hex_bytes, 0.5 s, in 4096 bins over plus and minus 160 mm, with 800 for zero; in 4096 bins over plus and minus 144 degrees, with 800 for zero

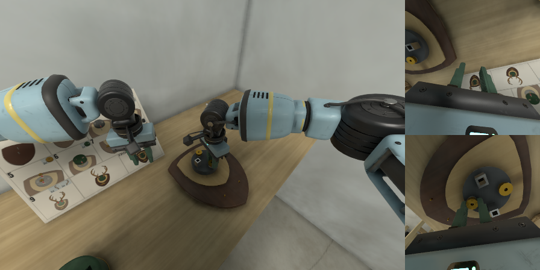R 37 437 336, 0 100 -1, -49 1 87, 24. L -187 364 289, 0 100 0, -97 1 -24, 34. Base. Head 0 42. Camera 1367, 0 67 74, 100 0 0

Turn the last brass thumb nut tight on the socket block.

80D7DB80F7FB803B55D45800800800800800800B1E800800800800800
